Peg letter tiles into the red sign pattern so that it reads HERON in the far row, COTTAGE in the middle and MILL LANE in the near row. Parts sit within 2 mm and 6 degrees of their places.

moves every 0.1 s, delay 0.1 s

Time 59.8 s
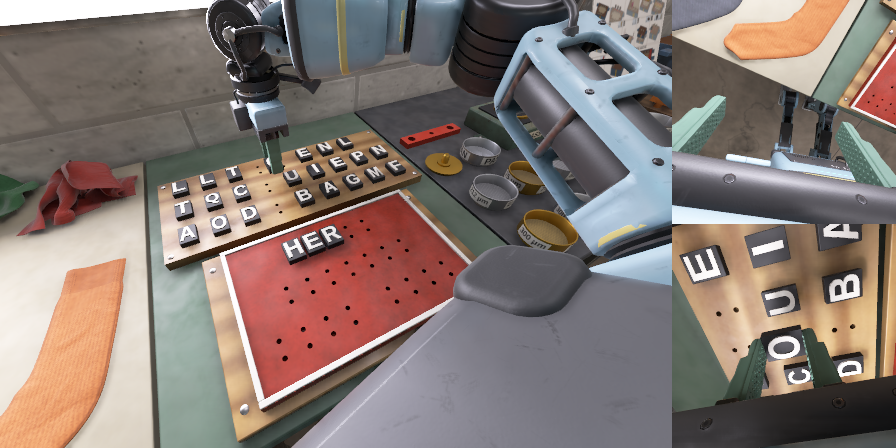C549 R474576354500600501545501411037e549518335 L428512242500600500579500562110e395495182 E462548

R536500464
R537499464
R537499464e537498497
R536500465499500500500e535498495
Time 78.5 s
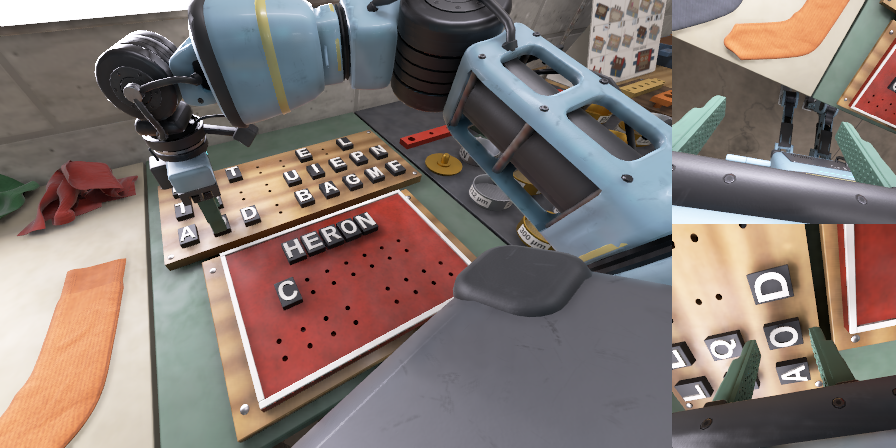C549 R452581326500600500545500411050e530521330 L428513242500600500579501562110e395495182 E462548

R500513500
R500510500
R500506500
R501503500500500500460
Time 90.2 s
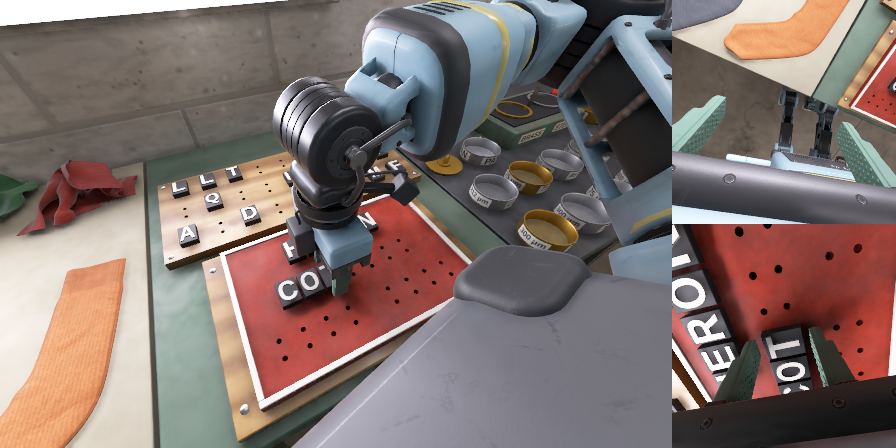C549 R501583301500600500545500410050e569518336 L428512242500600500579501562110e395495182 E462548

R492489510
R485495518e495497500
R479499526e488499500
R473500533e483502501
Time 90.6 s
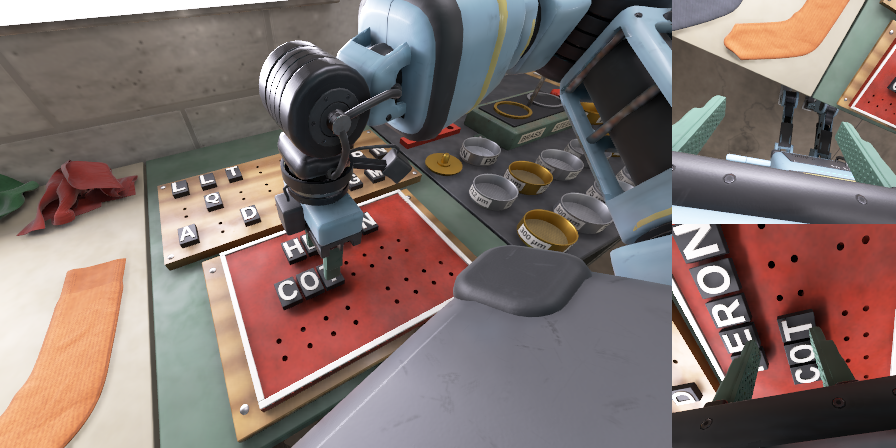C549 R497578305500600500545500410050e568516335 L428512242500600500579501562110e395495182 E462548

R469501538e481505502
R467501541e477505501
R466501541e474504500
R466500541501499500500
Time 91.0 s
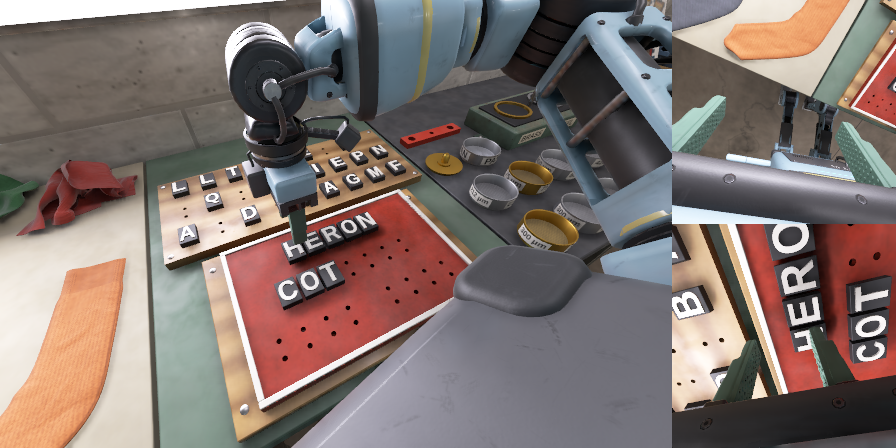C549 R484578320501600499545499411050e560517336 L428512242500600500579501562110e395495182 E462548

R466500541
R466501541
R466501541
R467500541
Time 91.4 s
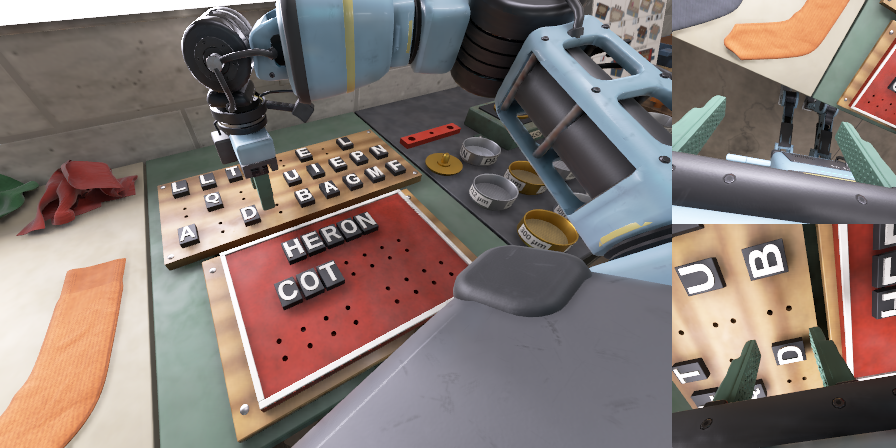C549 R469578337501600499545499411050e546520335 L428512242500600500579501562110e395495182 E462548

R467500540
R470501536502500500500
R474503531
R481506523
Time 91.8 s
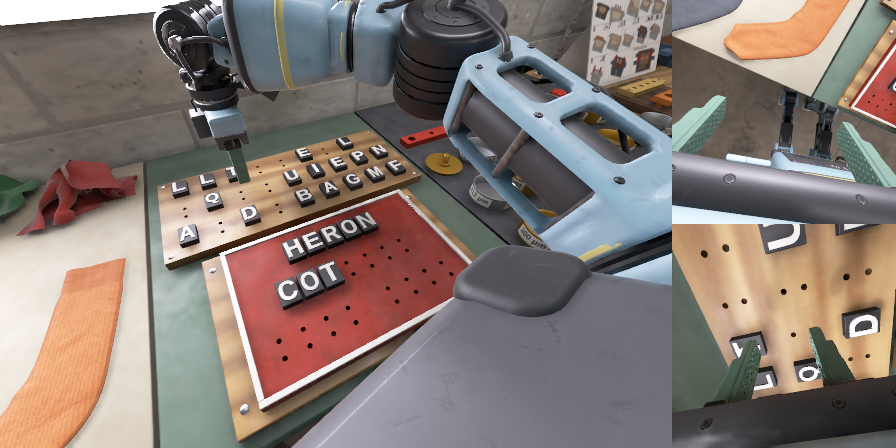C549 R455578354501600499545499411050e528525330 L428512242500600500579501562110e395495182 E462548

R487508516
R493506509
hold
hold
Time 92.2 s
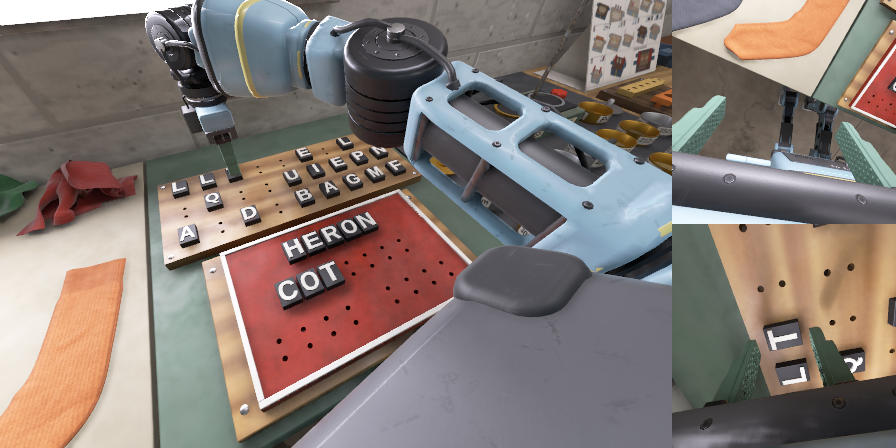C549 R449581361501600500545499411050e517529324 L428512242500600500579501562110e395495182 E462548

hold
R499505500
R498511499
R499513499
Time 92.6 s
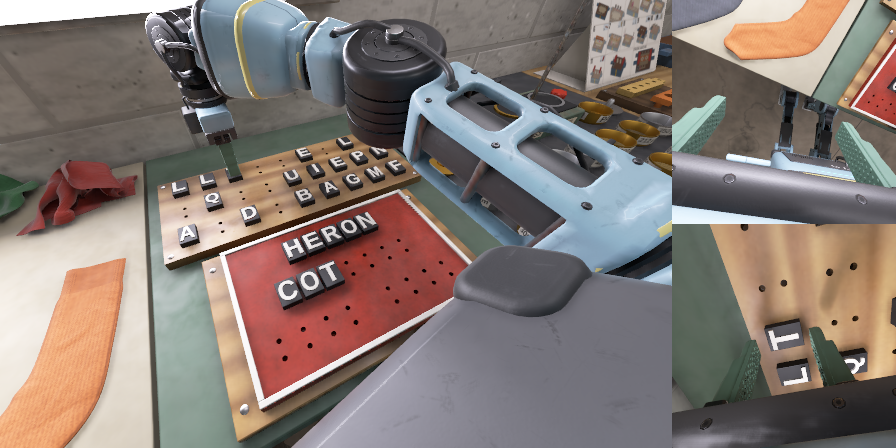C549 R449582361500600500545500411050e517529324 L428512242500600500579501562110e395495182 E462548

R500510500
R500507500
R500504500500500500460
R500502500500500500460
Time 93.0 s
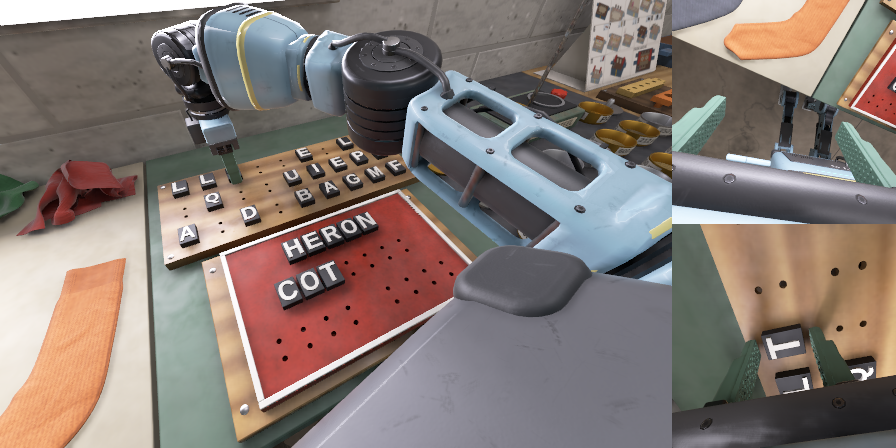C549 R449586361500600500545500411050e517532325 L428512242500600500579501562110e395495182 E462548

R500501500500500500460
R500501500500500500490
R500501500500500500490
R500500500500500500490
R500498500
R500492500
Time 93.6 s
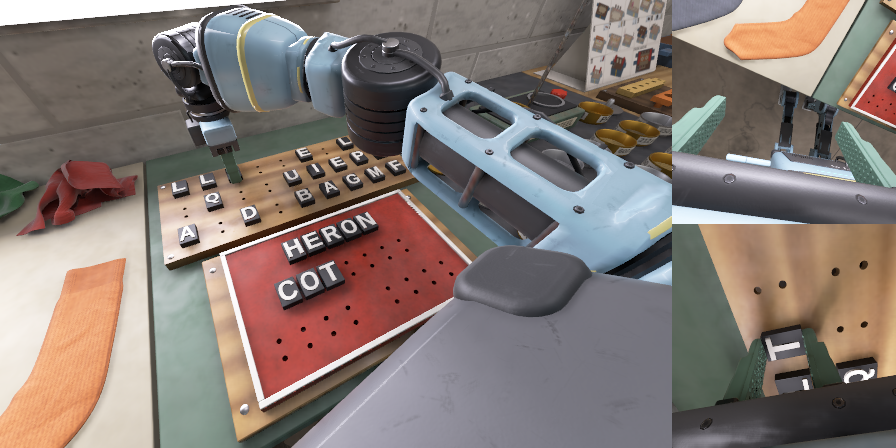C549 R449587361500600500545500411037e517532325 L428512242500600500579501562110e395495182 E462548

R501485499
R504481496
R509482492
R517484484e530481514 Le500500501
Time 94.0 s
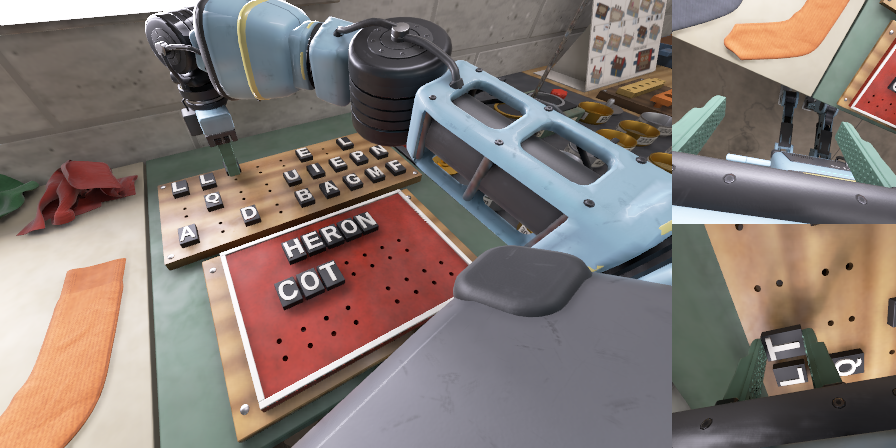C549 R449581360500600500545500411037e518529325 L428512242500600500579500562110e395495182 E462548

R524488476e541481516
R530492469499500501500e546485517
R534497466e548488514
R537499464
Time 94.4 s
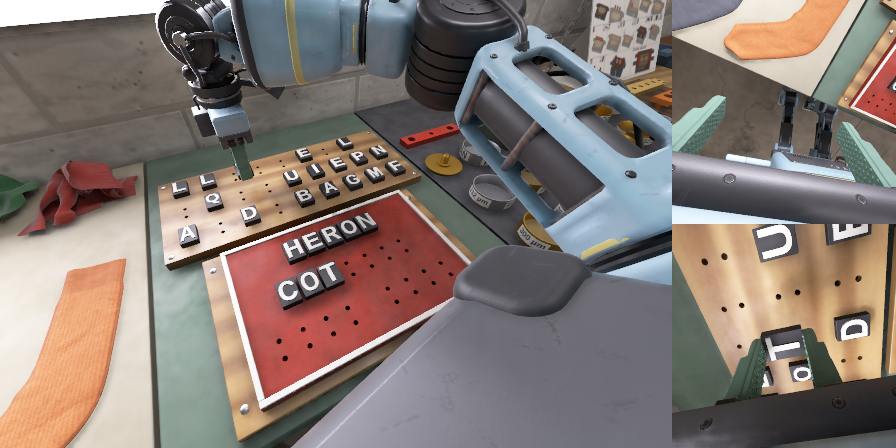C549 R459576351500600501545501411037e534522332 L428513242500600500579500562110e395495182 E462548

R538500462
R538499461
R539500460
R539499461498500499500e536495501
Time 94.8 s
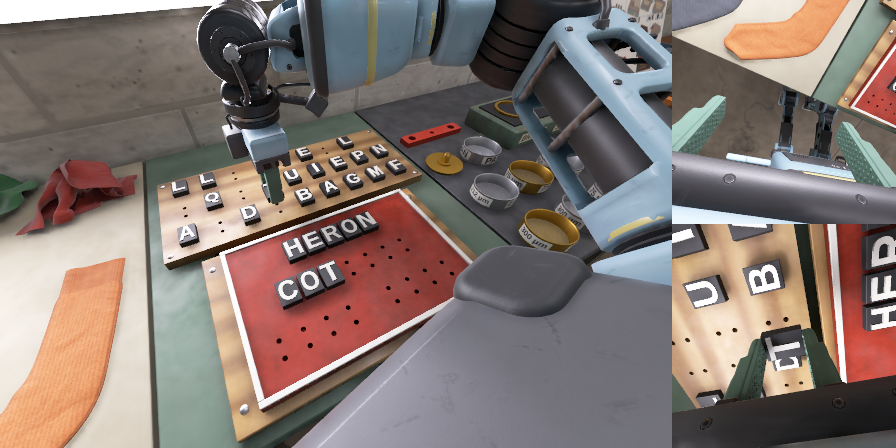C549 R475575335500600501545501411037e553518335 L428512242500600500579500562110e395495182 E462548

R539500461e533494499
R539500461499500500500
R539500461
R535501465
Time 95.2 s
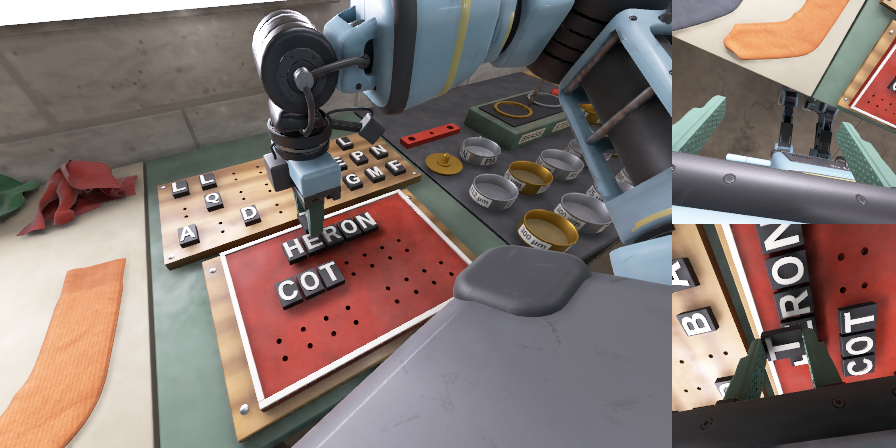C549 R495576317499600501545501411037e568517336 L428512242500600500579500562110e395495182 E462548

R530504470
R523507477e515501498
R516509484e510502499
R508506491e505502500
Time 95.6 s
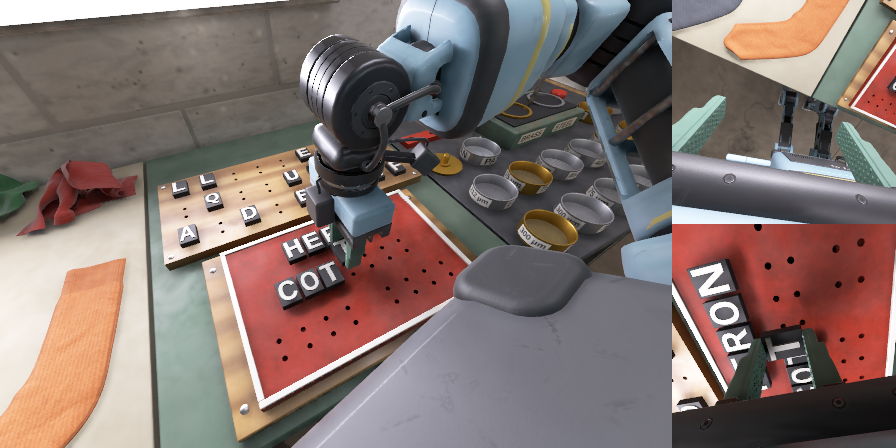C549 R507578306500600501545501411037e578518335 L428512242500600500579500562110e395495182 E462548

Re501501500
R500500500
hold
hold
R500504500
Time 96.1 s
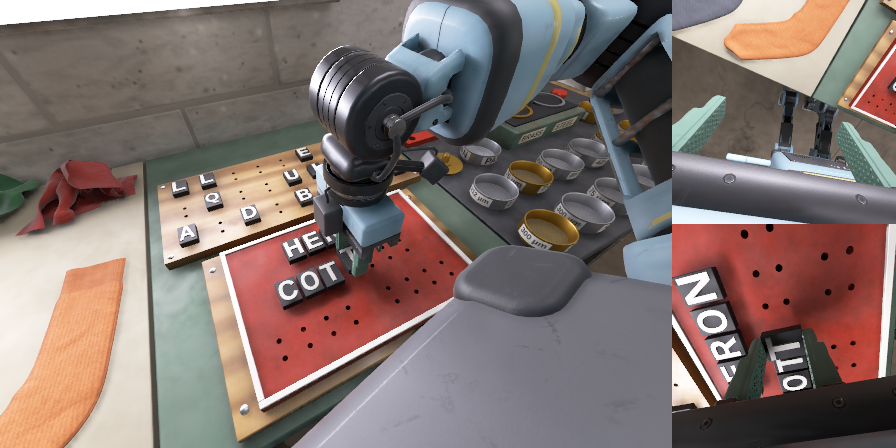C549 R508579304500600500545500411037e579518334 L428512242500600500579501562110e395495182 E462548

R500508501
R500509501
R500508500
R500507500
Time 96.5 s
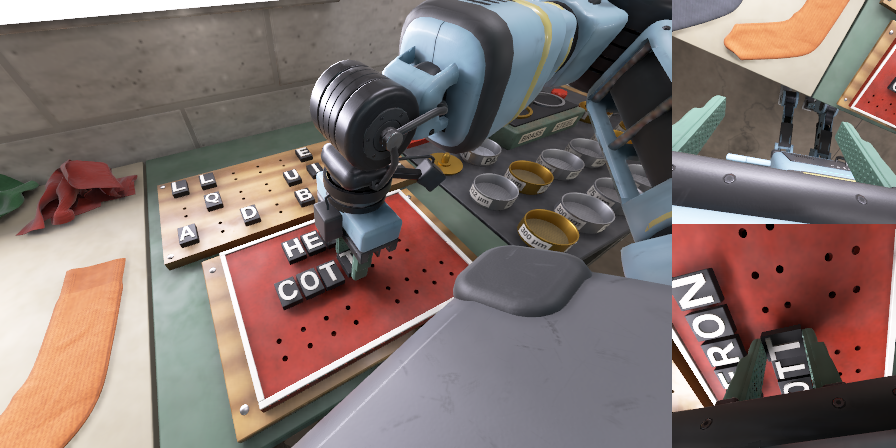C549 R508582304500600500545500411037e579519335 L428512242500600500579501562110e395495182 E462548

R500507500
R500505500
hold
R500502500
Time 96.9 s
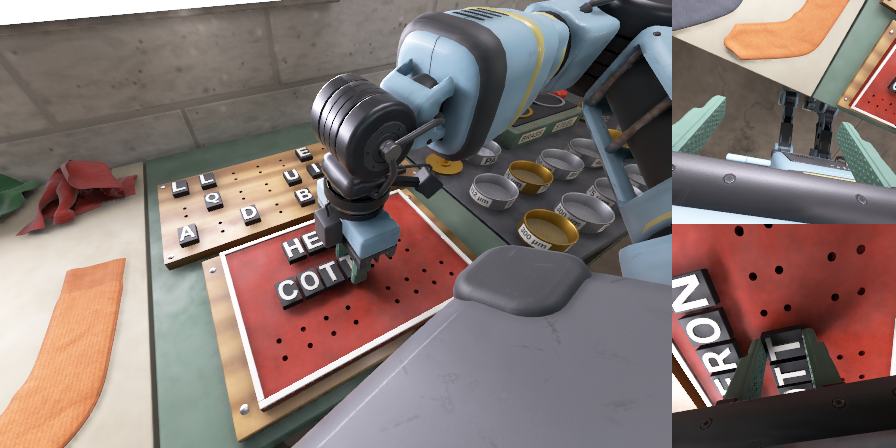C549 R508584304500600500545500411037e578520335 L428512242500600500579501562110e395495183 E462548

hold
R500502500499500500513
R500501500
hold
R500498500
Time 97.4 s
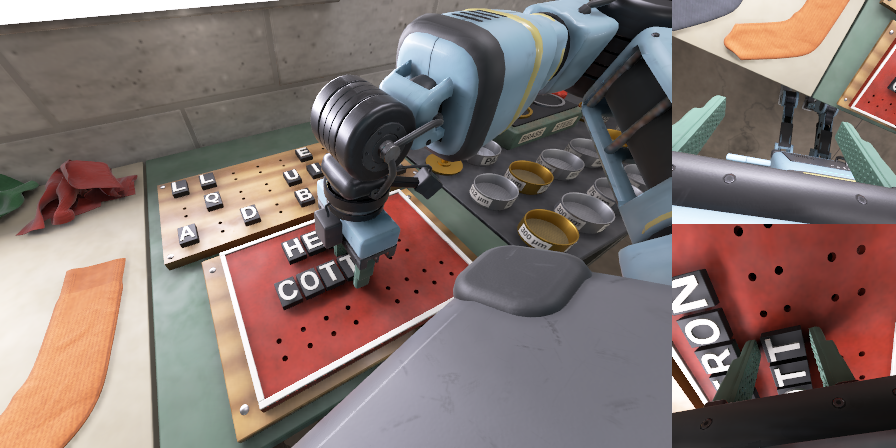C549 R508584304500600500545500411050e578521335 L428512242500600500579501562110e395495182 E462548

R500497500
R500492500
R499487500
R495485501
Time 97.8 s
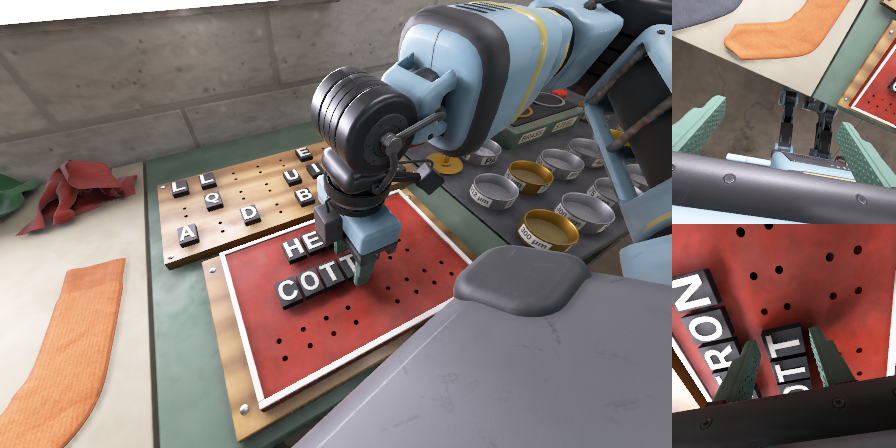C549 R508583304500600500545500411050e579520335 L428512242500600500579501562110e395495182 E462548

R490488503e492490499
R480493505
R469498508
R459501510
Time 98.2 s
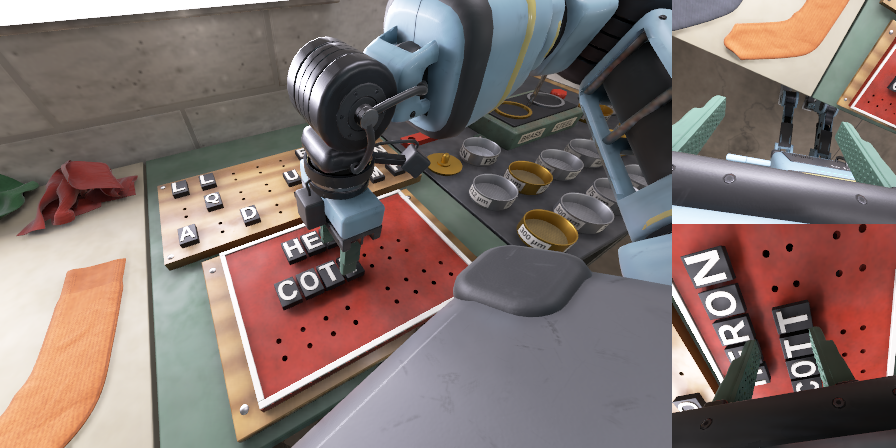C549 R502578306500600500545500411050e575517335 L428512242500600500579501562110e395495183 E462548

R452501512501500500500
R449500513e453497498
R448500513e454497495
R448500513e454500493
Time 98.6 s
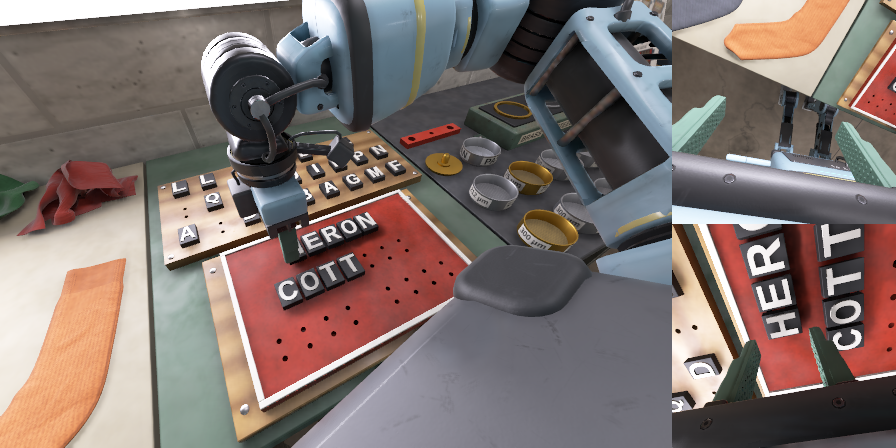C549 R481578311501600500545500411050e556516335 L428512242500600500579501562110e395495182 E462548

R448501513e454503491
R448500513
R449501513
R453502512
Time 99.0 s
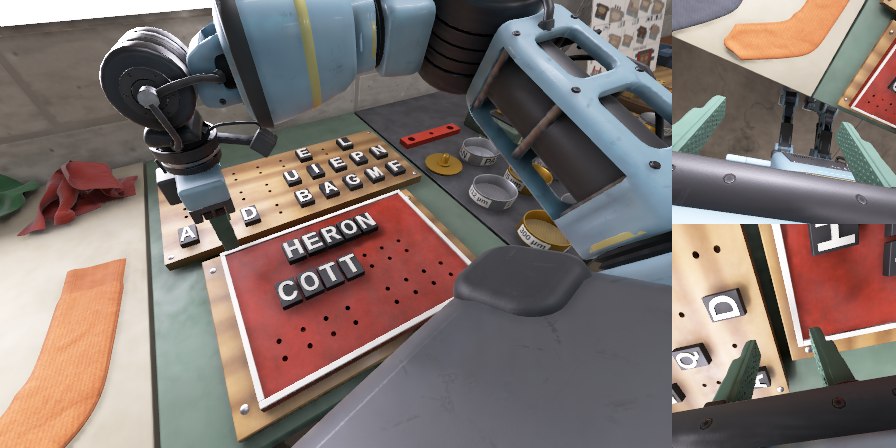C549 R459578316501600499545499411050e537517331 L428513242500600499579501562110e395495182 E462548

R459504511
R470506509
R479508506
R489506504
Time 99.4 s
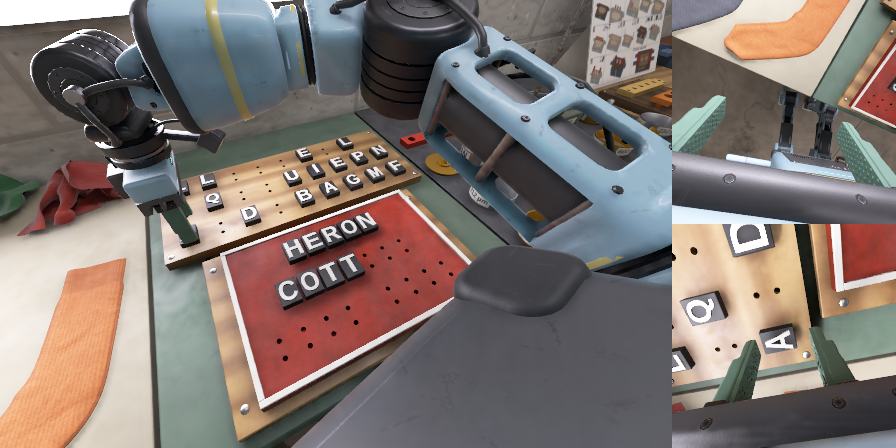C549 R444580319501600499545499411050e521521325 L428513242500600500579501562110e395495183 E462548

hold
R500500501501500500500
hold
hold
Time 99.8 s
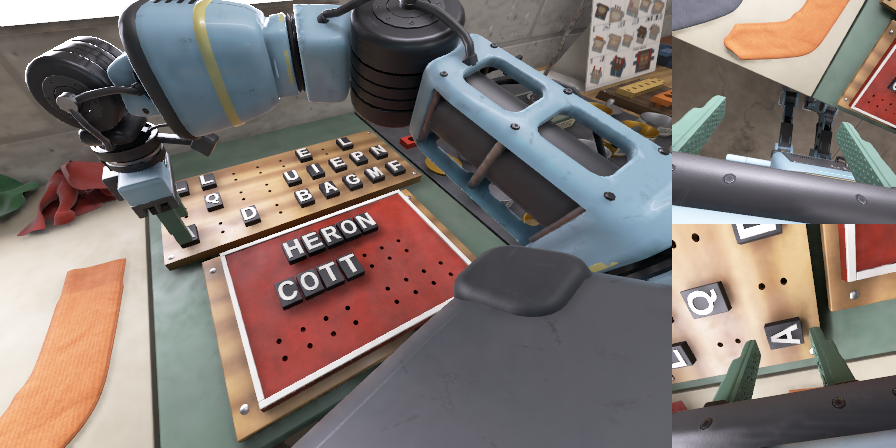C549 R441581320500600500545500411050e518522324 L428513242500600500579501562110e395495182 E462548

R500505500
R501511499
R501513499
R500511500
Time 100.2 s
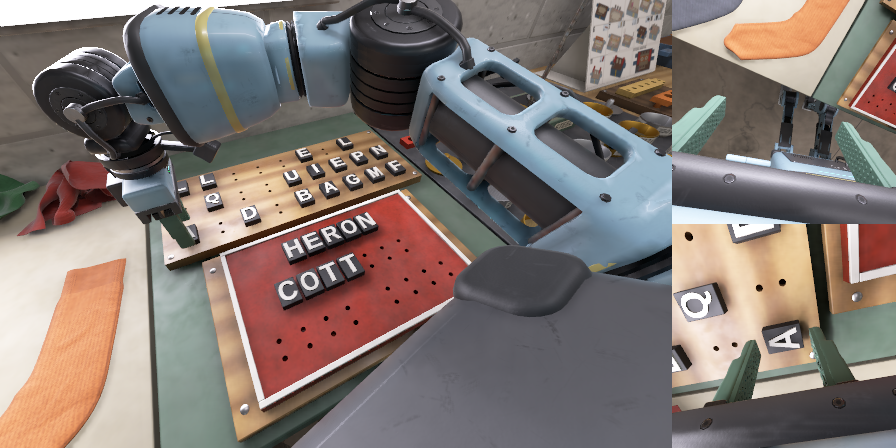C549 R441584320500600500545500411050e518523324 L428513242500600500579501562110e395495182 E462548

R500507500
R500504500500500500460
R500502500500500500460
R500501500500500500460
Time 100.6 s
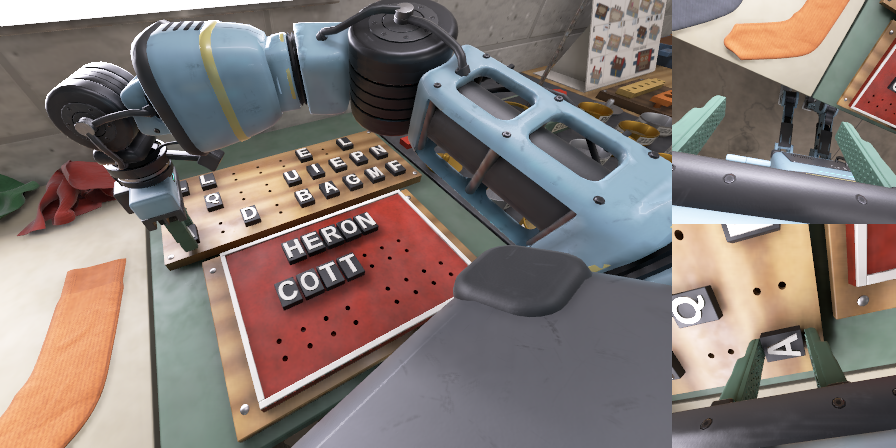C549 R441587320500600500545500411037e518525324 L428513242500600500579501562110e395495182 E462548

R500501500500500500490
R500501500500500500490
R500501500500500500490
R500500500
R500494500
R500486500
R504482499
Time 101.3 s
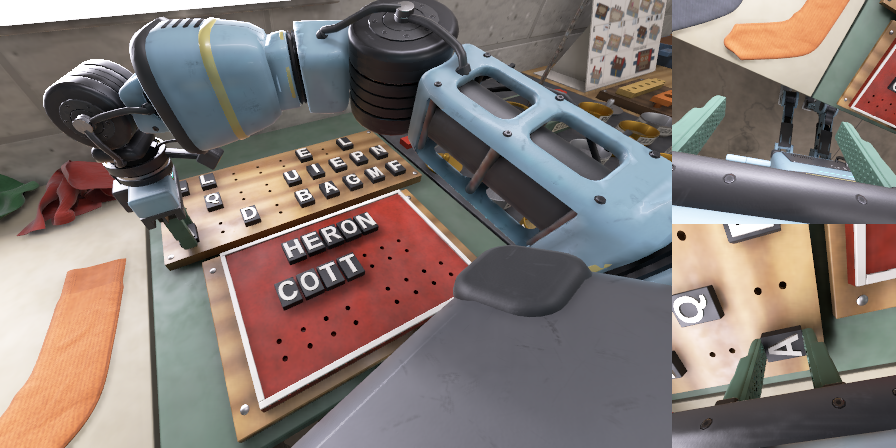C549 R441586320501600500545500411037e518525324 L428513242500600500579501562110e395495182 E462548

R510482498
R520485497
R529487495e528486511
R538490493499500500500e536488514
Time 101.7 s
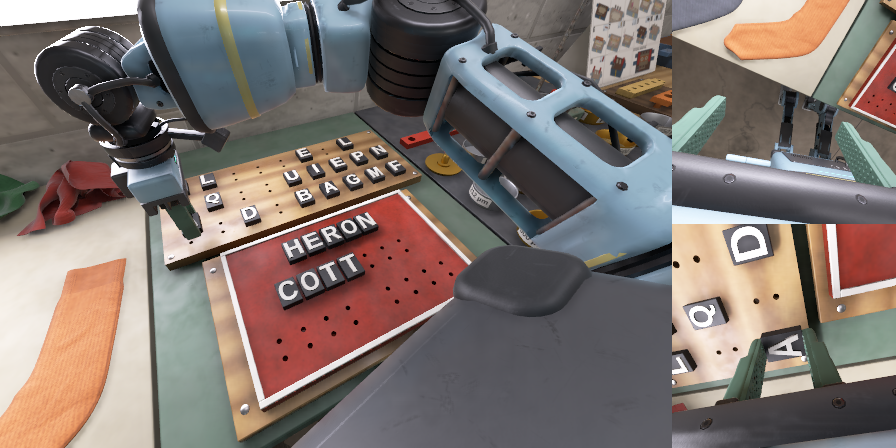C549 R447578319500600501546500411037e523521326 L428513242500600500579500562110e395495182 E462548

R545493492e542491515
R548497492e543492513
R549499491
R549500491
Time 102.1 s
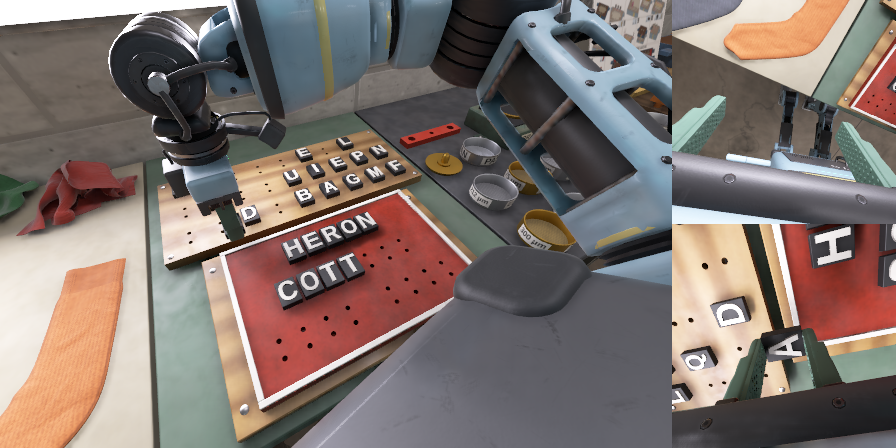C549 R466576316500600500546500411037e540516332 L428512242500600500579500562110e395495182 E462548

R550500491
R550500491
R549500491
R549500492499500500500e547502499
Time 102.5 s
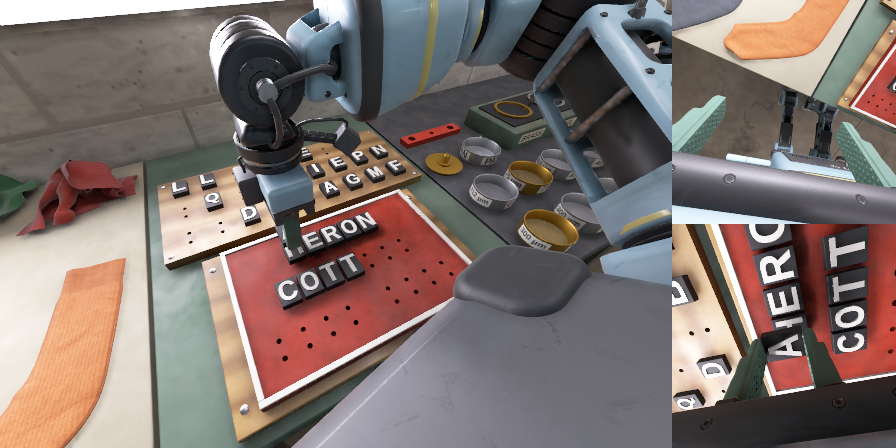C549 R488576312500600501546501411037e559515335 L428512242500600500579500562110e395495182 E462548

R549500492e548502496
R545502492
R538505493
R529508495e526519498
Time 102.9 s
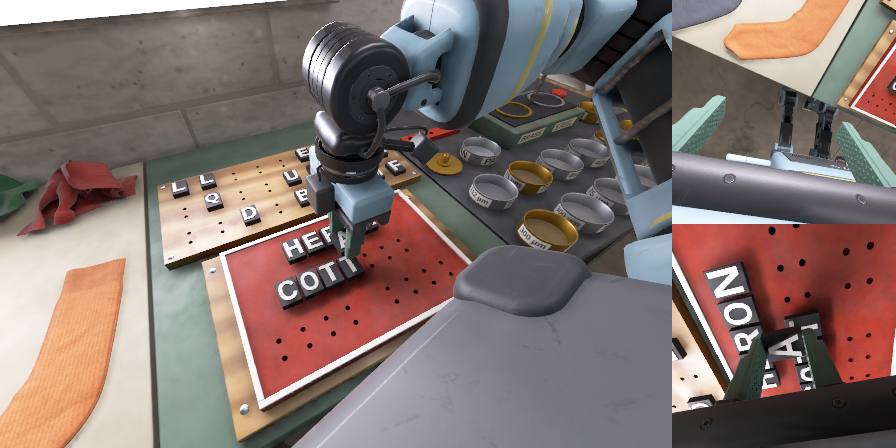C549 R508576309499600500545501411037e579517334 L428512242500600500579500562110e395495182 E462548

R520508497e518518499
R510506498
R503502499
hold
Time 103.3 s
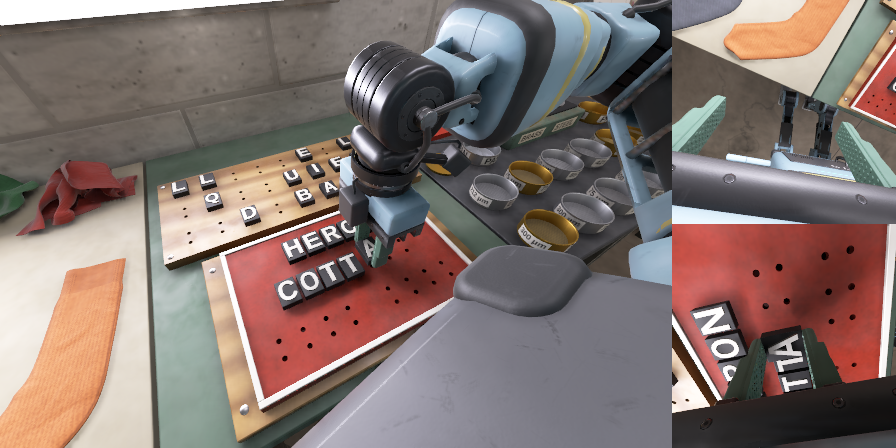C549 R515579308500600500545500411037e588523333 L428512242500600500579501562110e395495182 E462548

hold
R500504501
R500508501
R500509501
R500508500
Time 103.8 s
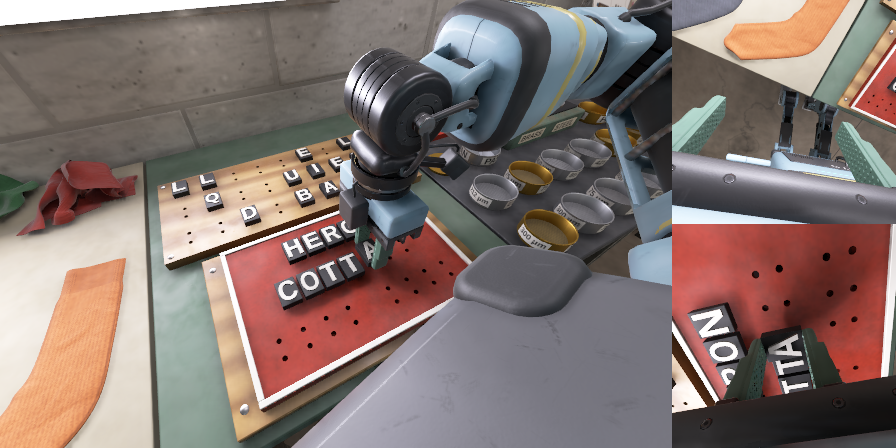C549 R515580308500600500545500411037e588524334 L428512242500600500579501562110e395495182 E462548

R500508500
R500507500
R500505500
hold
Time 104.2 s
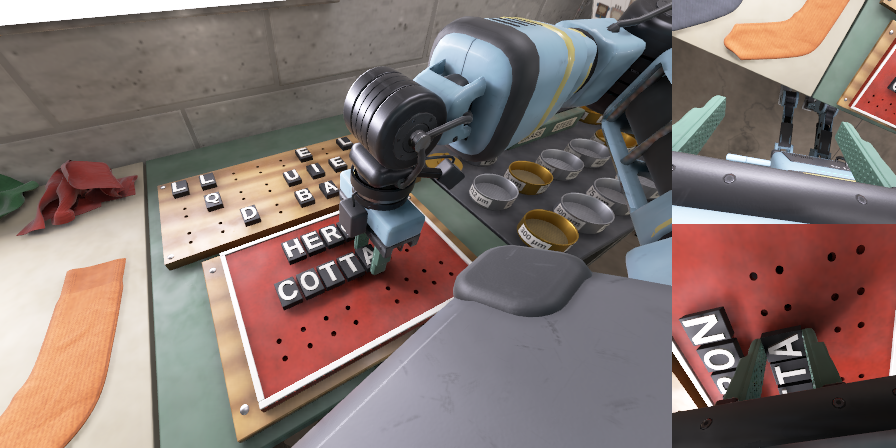C549 R515584308500600500545500411037e588526334 L428512242500600500579501562110e395495182 E462548

R500501500
hold
R500501500500500500513
hold
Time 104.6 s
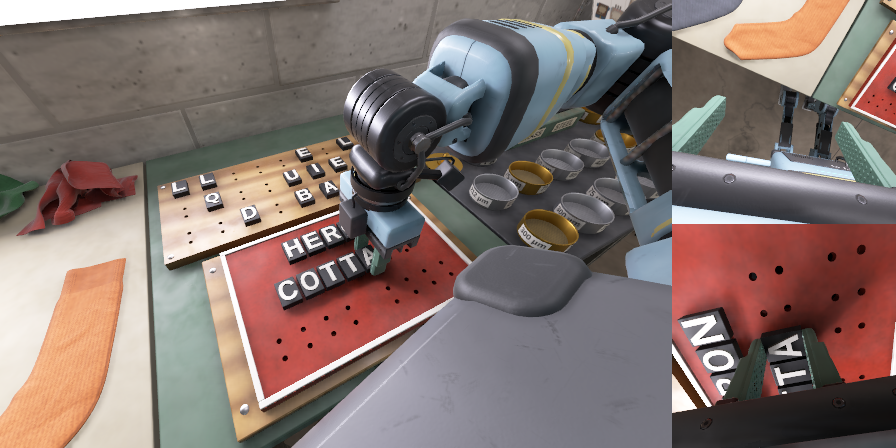C549 R515584308500600500545500411039e588526334 L428512242500600500579501562110e395495182 E462548

R500499500
R500498500
R500496500
R500491500
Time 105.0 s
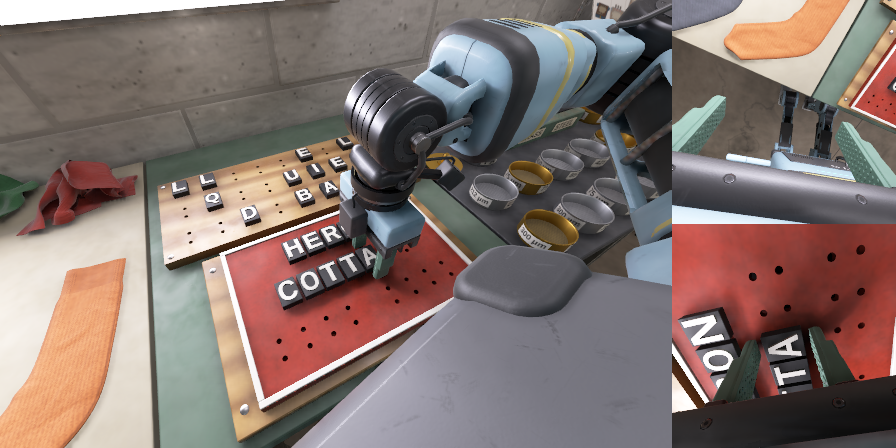C549 R515584308500600500545500411050e588526334 L428512242500600500579501562110e395495182 E462548

R500486501
R499486506
R499489513
R498495525
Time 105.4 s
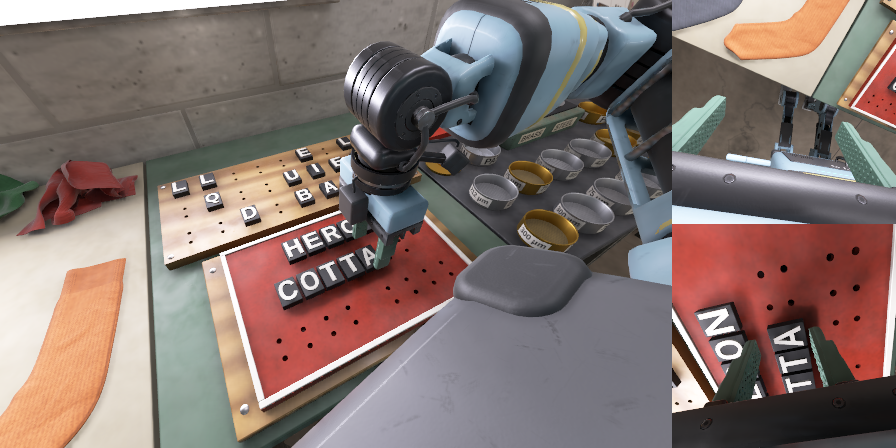C549 R515579310500600500545500411050e588524334 L428512242500600500579501562110e395495183 E462548

R497499535e505500498
R496500545
R495500552
R495501555
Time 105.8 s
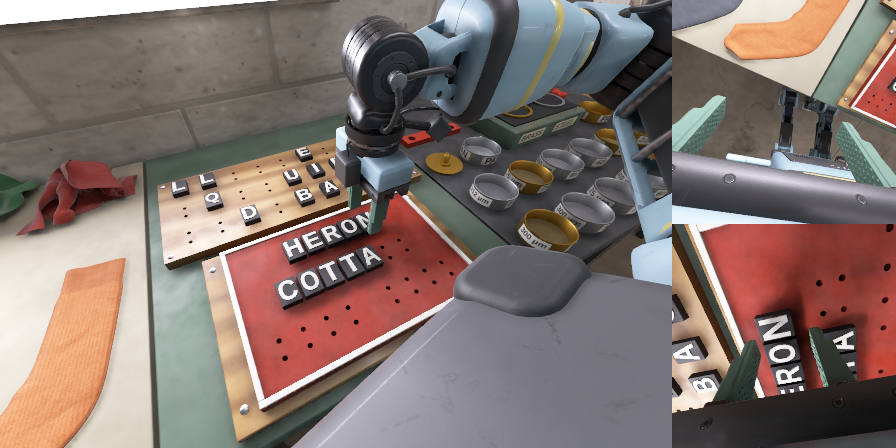C549 R513578326500600500545500411050e591524333 L428512242500600500579501562110e395495183 E462548

R496501555
R496502550501500499500
R496504542
R497507530e491501503
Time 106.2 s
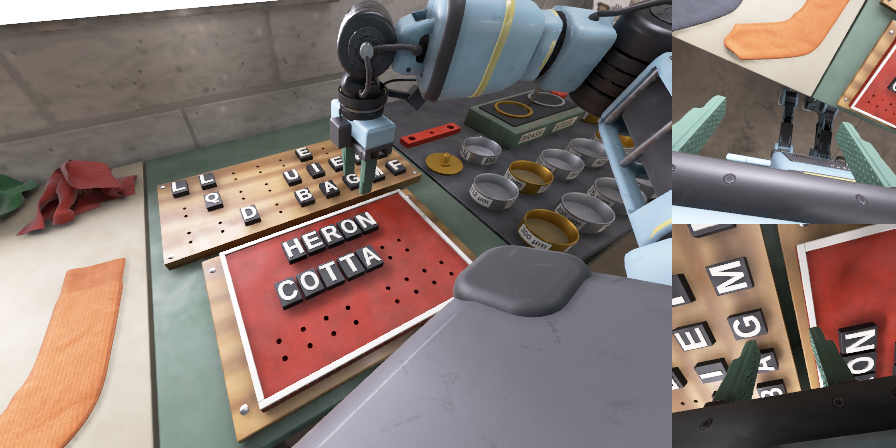C549 R511578348500600500545499411050e588527334 L428512242500600500579501562110e395495182 E462548

R498508520e494501502
R499506510e496499501
Re500500500
hold
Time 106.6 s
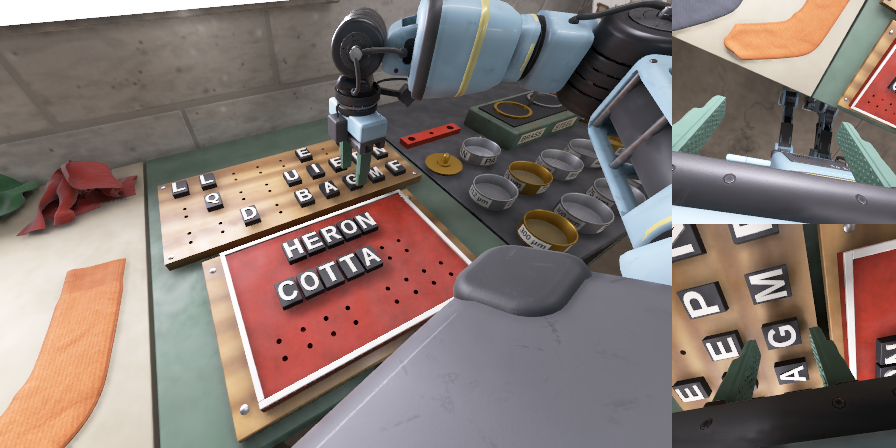C549 R510581355500600500545500411050e585527335 L428512242500600500579501562110e395495182 E462548

hold
R500505501
R500511501
R500513501
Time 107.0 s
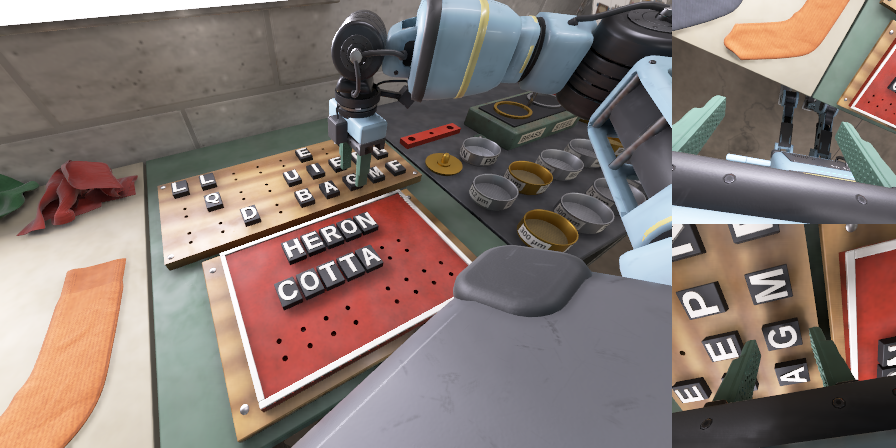C549 R510583356500600500545500411050e585528335 L428512242500600500579501562110e395495182 E462548

R500510500
R501506500
R500503500500500500460
R500502500500500500460
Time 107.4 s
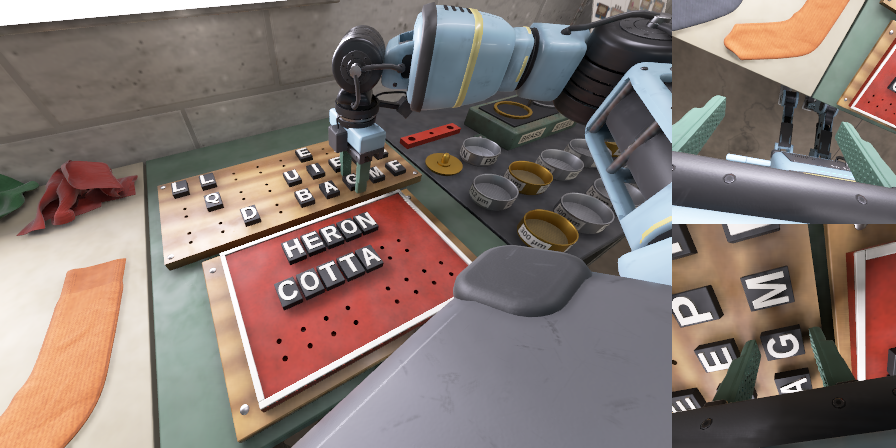C549 R510586356500600500545500411050e585529336 L428512242500600500579501562110e395495182 E462548

R500502500500500500460
R500502500500500500490
R500502500500500500490
R500501500500500500490
R500499500
R500493500
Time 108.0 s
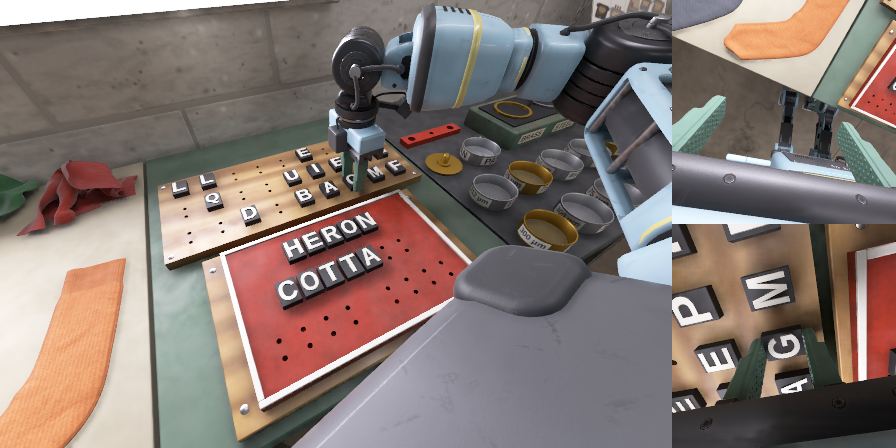C549 R510586356500600500545500411037e585529336 L428512242500600500579501562110e395495182 E462548

R500485499
R502482494
R503482488
R505484478
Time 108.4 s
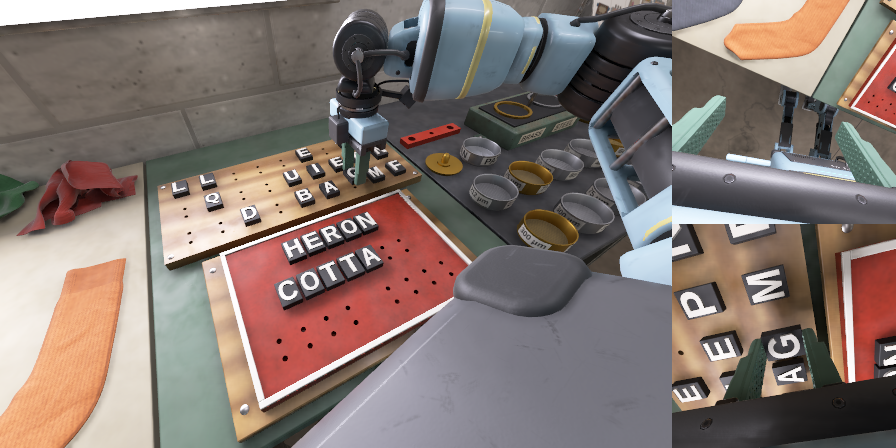C549 R511581354500600500545500411037e586528335 L428512242500600500579501562110e395495182 E462548

R508487467e512494495
R511492457e518494493
R512496451499500500500
R513499448
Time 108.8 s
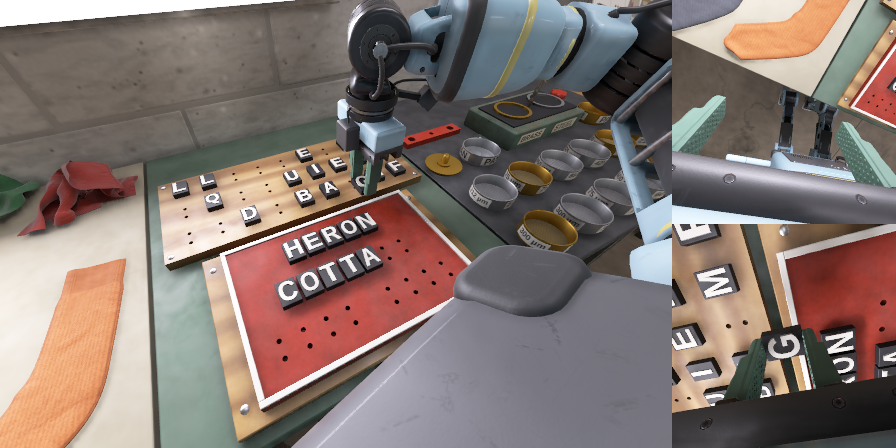C549 R515576339500600501545501411037e591526333 L428513242500600500579501562110e395495182 E462548

R513500449
R512502453499500500500
R510505460
R507508471e503500499
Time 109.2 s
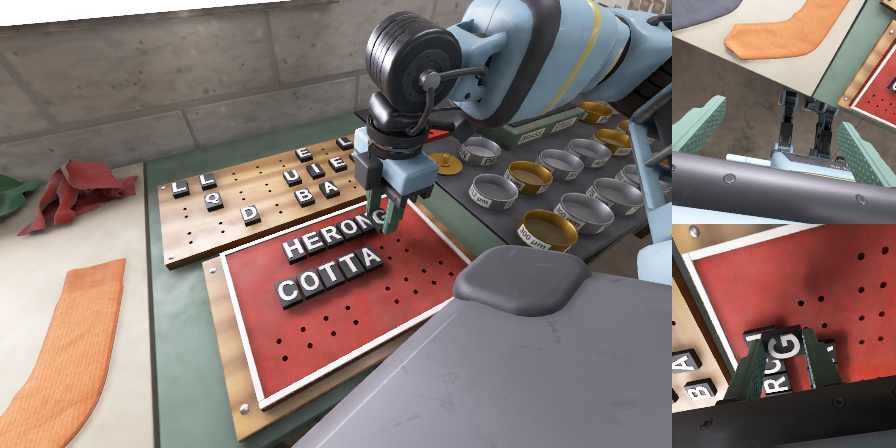C549 R520576320500600501545501411037e596526331 L428512242500600500579500562110e395495182 E462548

R504508481e501500500
R502505491e500498499
Re501501500
R500500500
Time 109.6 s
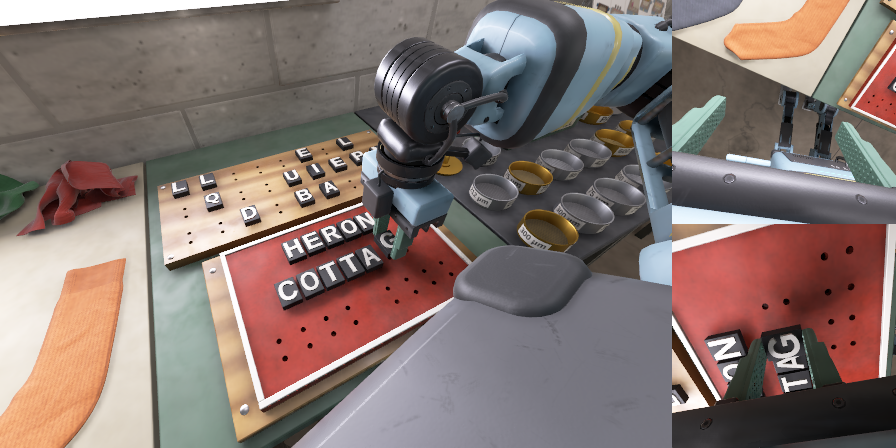C549 R522579311500600500545500411037e597526331 L428512242500600500579501562110e395495182 E462548

hold
R500501500
R500504501
R501508501
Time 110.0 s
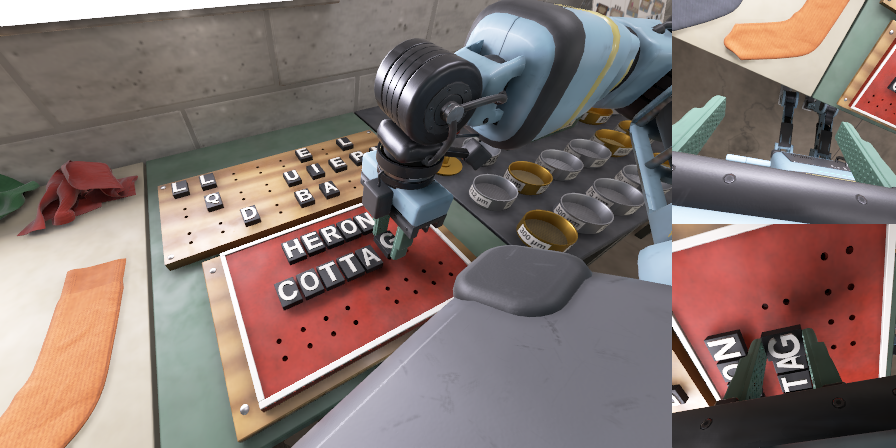C549 R522580312500600500545500411037e597527331 L428513242500600500579501562110e395495182 E462548

R501509500
R500508500
R499507500
R500508500
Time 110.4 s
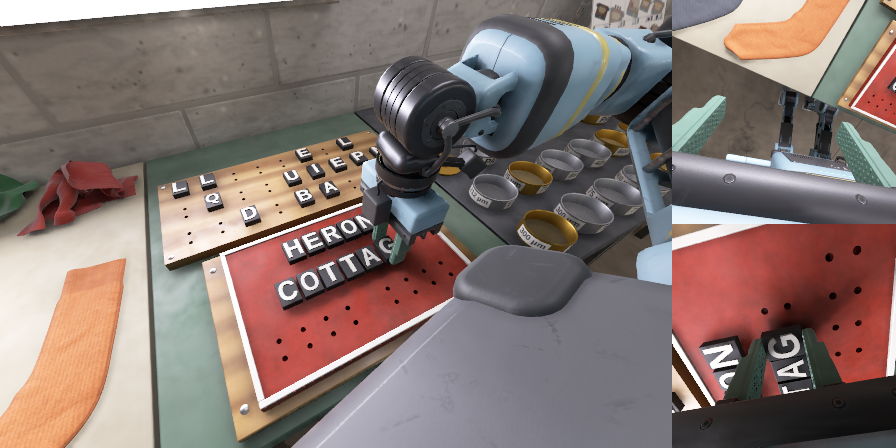C549 R522583312500600500545500411037e597528331 L428513242500600500579501562110e395495182 E462548

hold
hold
hold
R501502500500500500513
R501501500
